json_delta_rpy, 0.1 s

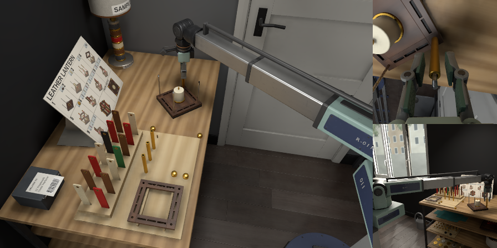R 808 -593 108, 0 0 -100, 26 -97 0, 30. Base. Camera 604 458 917, 12 -66 -74, -98 -19 1

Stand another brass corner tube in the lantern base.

{"arm": {"position": {"x": 0.4, "y": 1.0, "z": 13.1}}}
